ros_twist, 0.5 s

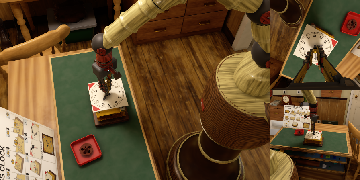R 650 -22 162, 0 0 -100, 71 70 0, 13. Base. Camera 557 718 1220, -3 -57 -82, -100 1 3

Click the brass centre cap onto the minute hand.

twist: {linear: {x: -0.001, y: 0.001, z: -0.012}, angular: {x: 0.00, y: 0.00, z: 0.00}}
gripper: {position: 0.000}
cmd_vel: {linear: {x: 0.000, y: 0.000}, angular: {z: 0.000}}
